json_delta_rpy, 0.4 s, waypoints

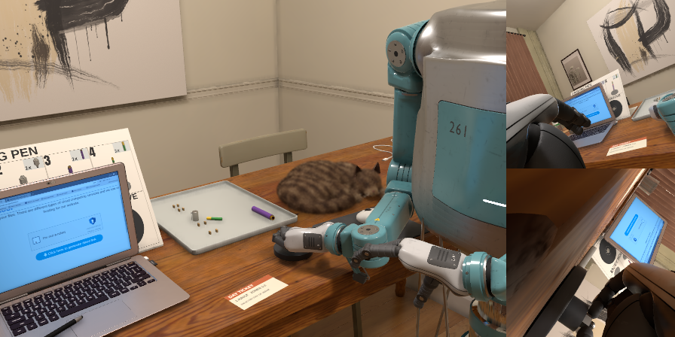R 322 -326 50, -24 -96 -15, 97 -25 3, 7, tips 19 31 106, 18 60 108, 6 46 63. L 342 27 113, 12 -66 -74, -61 54 -58, 96, tips 15 12 123, 21 -106 124, 4 -106 125. Base. Camera 823 566 535, -40 -86 -31, -90 43 -4

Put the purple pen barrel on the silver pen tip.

{"right": {"position": {"x": 11.4, "y": 11.4, "z": 30.5}, "rotation": {"roll": 2.7, "pitch": -7.5, "yaw": -6.9}, "grip": 0.14, "thumb": {"thumb_x": -0.5, "thumb_y": -3.2, "thumb_z": 0.0}, "index": {"index_x": -1.0, "index_y": 6.2, "index_z": 0.2}, "middle": {"middle_x": 0.0, "middle_y": -0.7, "middle_z": 8.2}}, "left": {"position": {"x": 0.3, "y": 0.0, "z": -0.1}}, "base": {"forward": 0.2, "left": 0.3, "turn_left": 0.0}}
